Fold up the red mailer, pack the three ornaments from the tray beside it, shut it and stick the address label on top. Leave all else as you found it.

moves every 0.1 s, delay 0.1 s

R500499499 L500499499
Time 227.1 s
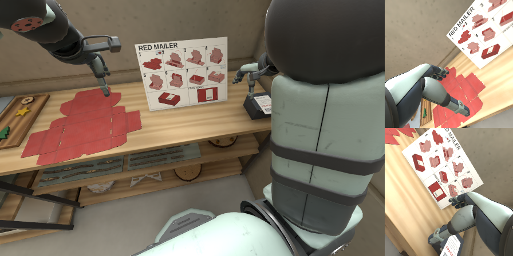C552 R543578354500600501465500594081t513490603i518589604m503590605r489590602e522506279 L437557336500600501535501406081t513510603i518411604m503411605r489410602e422510249 E479553

E509499
E533496
E567491
E600486
E625483
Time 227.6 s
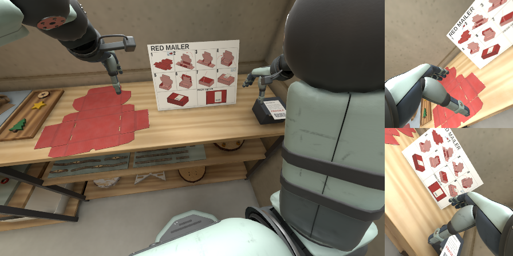C551 R556578348500600500476500597081t513490603i518589604m503590605r489590602e527506276 L449558342500600501525501403081t513510603i518411604m503411605r489410602e425510257 E485552

E635482
E631482
E610485
E577489
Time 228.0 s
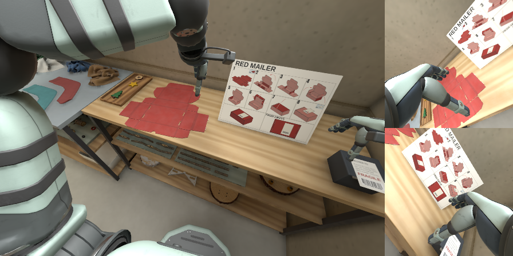C547 R607580300500600500529500596081t513490603i518589604m503590605r489590602e545508253 L512559349501600500471501404081t513510603i518411604m503411605r489410602e448511290 E516548

L499500499
hold
hold
hold
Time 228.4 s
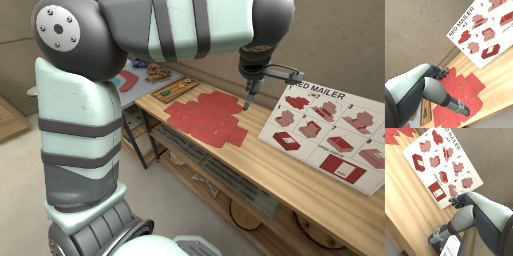C544 R622581268500600500553500585081t513490603i518589604m503590605r489590602e549509239 L542560341501600500448501415081t513510603i518411604m503411605r489410602e465512300 E531546

hold
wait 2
R499498499 L499498499
R499494499e501495501 L499493499e501495501
R499487499e501488501 L499487499e501488501
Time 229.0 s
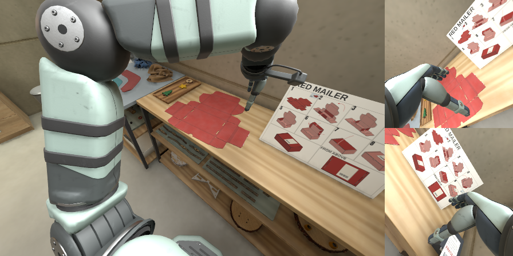C544 R622580267500600500553500585081t513490603i518589604m503590605r489590602e549509238 L543560341501600500447501415081t513510603i518411604m503411605r489410602e465512300 E532546

R499481499e501482501 L499481499e501482501
R499476499e500479500 L499476499e501479499
R499472499e500478499 L499472499e502477498
R499475499e500478500 L499475499e502478499
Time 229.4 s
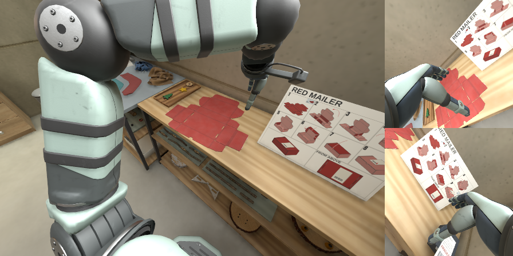C544 R622579267500600500553500585081t513490603i518589604m503590605r489590602e549510238 L543559340501600500447501415081t513510603i518411604m503411605r489410602e465513299 E532546

R499477500e501479500 L499477499e501479500
R499479500e501480501 L499479500e501480501
R499479499e501480501 L499479500e501480501
R499479499e501480501 L499479499e501480501
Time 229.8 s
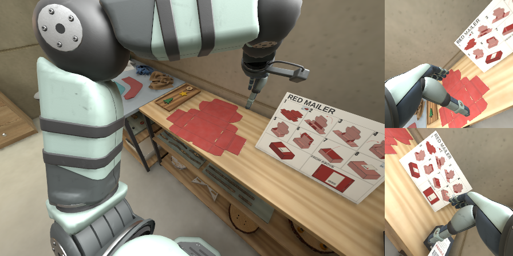C544 R622579267500600500553500585081t513490603i518589604m503590605r489590602e549509238 L543558341501600500447501415081t513510603i518411604m503411605r489410602e465513299 E532546

R499478499e501480501 L499478499e501480501
R499478499e501480501 L499478499e501480501
R499479499e501480501 L499480499e501480501
R499479500e501480501 L499480499e501480501
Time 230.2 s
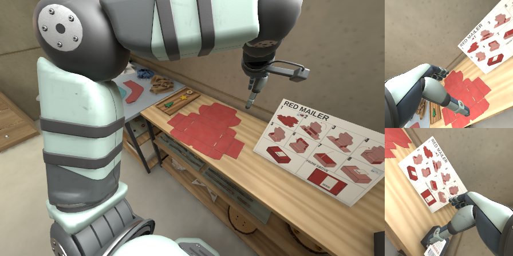C544 R622579267500600500553500585081t513490603i518589604m503590605r489590602e549509238 L543558341501600500447501415081t513510603i518411604m503411605r489410602e465513299 E532546

R499480500e502480501 L499479499e501480501
R499479499e501480501 L499479499e501480501
R499480499e502480501 L499480499e501480501
R499483499e502481503 L498483499e500481503
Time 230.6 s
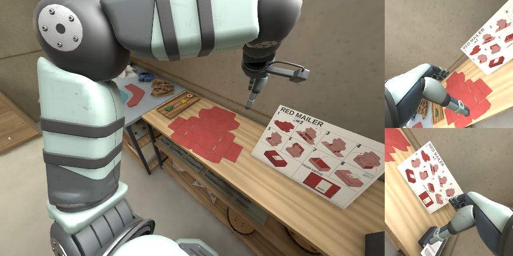C544 R622579267500600500553500585081t513490603i518589604m503590605r489590602e549509238 L543558340501600500447501415081t513510603i518411604m503411605r489410602e465513299 E532546

R499490499e503485503 L499489499e500486504
Re502493502
hold
hold
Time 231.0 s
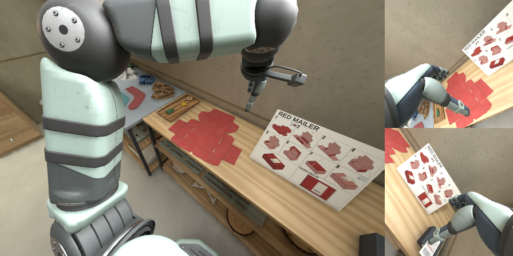C544 R622581267500600500553500585081t513490603i518589604m503590605r489590602e549509238 L543560340501600500447501415081t513510603i518411604m503411605r489410602e465512300 E532546

R499497499
L498498499
B501501500
B504506497
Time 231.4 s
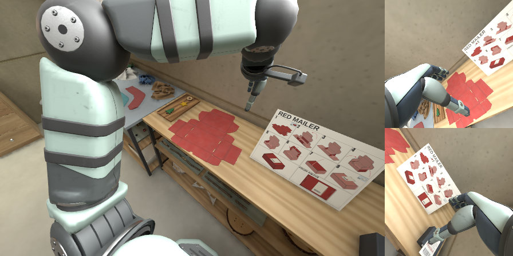C544 R622581267500600500553500585081t513490603i518589604m503590605r489590602e549508238 L543560340501600500447501415081t513510603i518411604m503411605r489410602e465512300 E532546

L499500500 B510515494
B517525490
B524534486
B530542482
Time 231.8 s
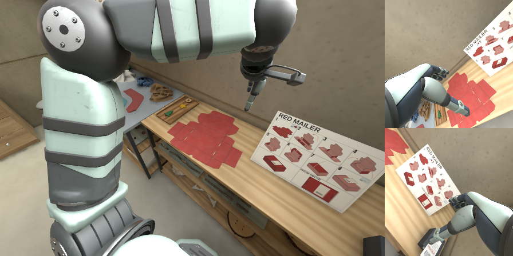C544 R621581268500600501553499585081t513490603i518589604m503590605r489590602e549509239 L543560341500600501447501415081t513510603i518411604m503411605r489410602e465512300 E532546

B534548480
B536551479
B538554477
B539555476
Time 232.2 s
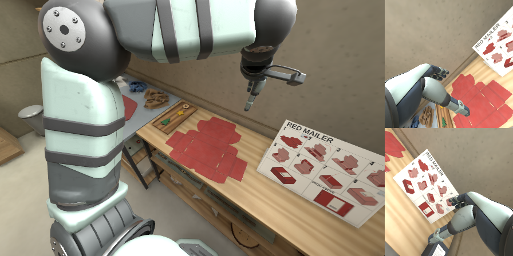C544 R622581268500600500553500585081t513490603i518589604m503590605r489590602e551509235 L543560341501600500447501415081t513510603i518411604m503411605r489410602e466512297 E532546

B539554477
B537552479
B534549480
B530542482
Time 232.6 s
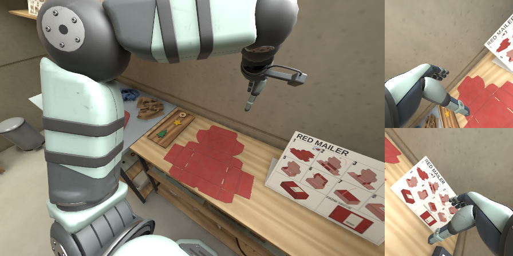C545 R622581267500600500553500585081t513490603i518589604m503590605r489590602e551508235 L543560340501600500447501415081t513510603i518411604m503411605r489410602e466512296 E532546

B525535485
B518526489
B512518493
hold
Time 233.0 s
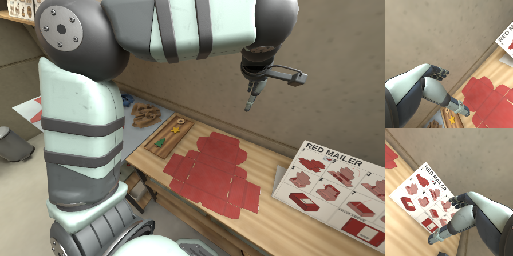C545 R622580267501600500553500585081t513490603i518589604m503590605r489590602e550508236 L543560340501600500447500415081t513510603i518411604m503411605r489410602e466512297 E532546

hold
R501500497
hold
hold
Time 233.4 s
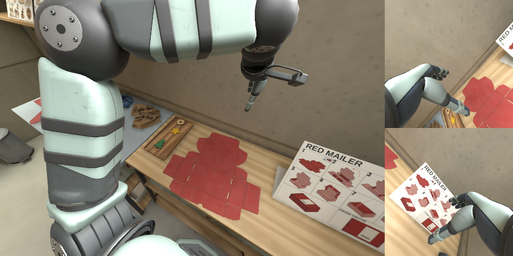C544 R622581267500600501553499585081t513490603i518589604m503590605r489590602e549508238 L543560340501600501447501415081t513510603i518411604m503411605r489410602e465512300 E532546

hold
hold
hold
hold
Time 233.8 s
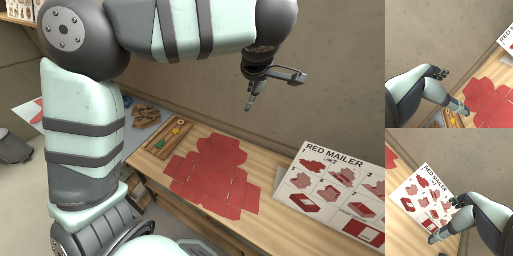C544 R622581267500600500553500585081t513490603i518589604m503590605r489590602e549508238 L543560340501600500447500415081t513510603i518411604m503411605r489410602e465512300 E532546

hold
hold
E494507
E477527
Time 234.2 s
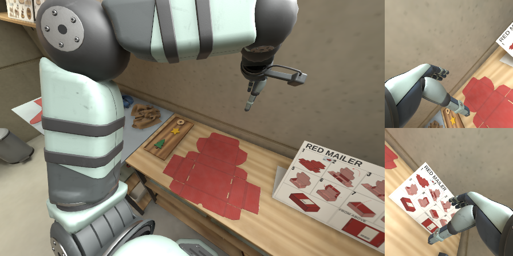C544 R622581268500600500553500585081t513490603i518589604m503590605r489590602e549508238 L543560341501600500447501415081t513510603i518411604m503411605r489410602e465512300 E532546

E456551
E444564
E451556
hold
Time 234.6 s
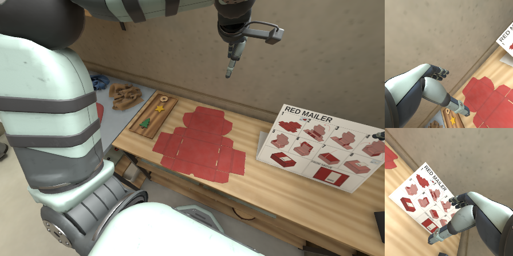C556 R614577291500600500538500592081t513490603i518589604m503590605r489590602e547505250 L524556350501600500462501407081t513510603i518411604m503411605r489410602e454508296 E522557

hold
hold
hold
hold
hold
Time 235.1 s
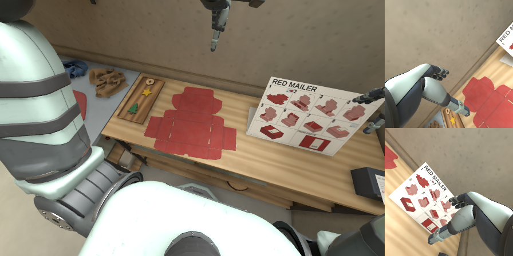C561 R609576301500600500531500595081t513490603i518589604m503590605r489590602e546504255 L515555353501600500469501405081t513510603i518411604m503411605r489410602e449507295 E518562

hold
Rm500499500
Ri498500500m500487500r500493501
Ri497500500m500460488r500468497
Ri496500500m501453471r501447476
Ri497500500m502463460r502454458
Rm502484468r502475461
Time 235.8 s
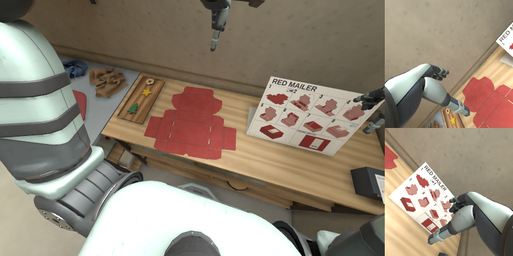C561 R609576301500600500531500595069t513490603i515589604m503553595r490558599e546504255 L515555353501600500469501405081t513510603i518411604m503411605r489410602e449507295 E517562

Ri499500500r501494477
hold
Rr500500495
Rr500501496 Lm500501500
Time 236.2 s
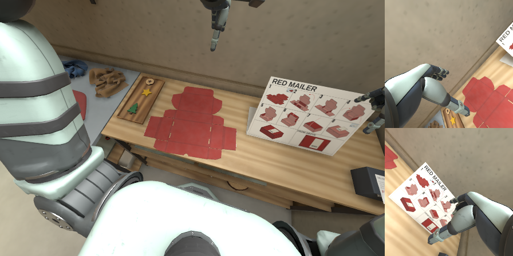C561 R609576301500600500531500595061t513490603i513589604m505537563r492533559e546504255 L515555353501600500469501405081t513510603i518411604m503411605r489410602e449507295 E517562

Li498500500m500513500r500507501
Li497500500m500540488r500532497
Li496500500m501547471r501553476
Li497500500m502537460r502547460
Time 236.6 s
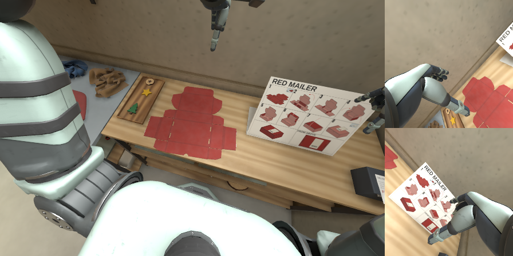C561 R609576301500600500531500595061t513489603i513589604m505537563r492534555e546504255 L515555353501600500469501405079t513510603i516411604m503426604r489420603e449507295 E517562

Lm502516468r502525458
Li499500500r501506475
Lr501499491
Lr500499496
